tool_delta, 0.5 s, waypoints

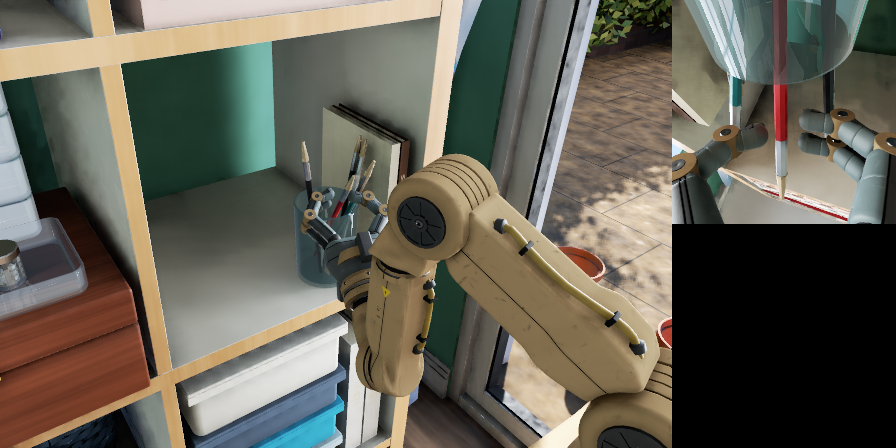R 13 358 647, -25 -45 86, -96 -2 -29, 19, tips 0 -18 107, 10 16 109, -10 16 109. Camera 514, 1 53 85, 100 -3 0

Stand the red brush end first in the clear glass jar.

R498501479508511498501t500500501i500500500m500500500
